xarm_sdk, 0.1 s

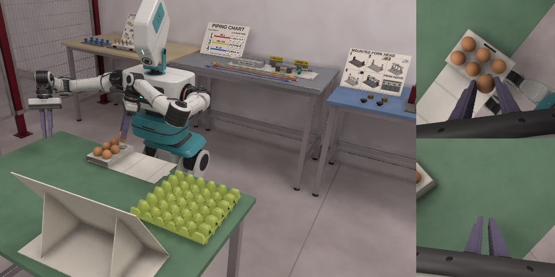R 475 -304 889, 30 25 -92, 65 -76 0, 13. L 303 -17 901, 20 -18 -96, -69 -72 -1, 40. Base. Camera 1399 988 1613, -79 -41 -45, -48 88 4
right.set_servo_cartesian([475.2, -304.5, 889.2, 179.9, -22.8, 40.3])
right.set_gripper_position(84)
left.set_servo_cartesian([302.9, -16.8, 900.9, -179.4, -15.8, -43.8])
left.set_gripper_position(266)
base.move(0.0, 0.0, 0.0)

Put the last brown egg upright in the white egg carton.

right.set_servo_cartesian([475.2, -304.0, 889.3, 179.9, -22.9, 40.3])
left.set_servo_cartesian([301.4, -22.9, 893.3, -179.9, -16.2, -43.7])
left.set_gripper_position(247)
base.move(0.1, 0.1, 0.0)
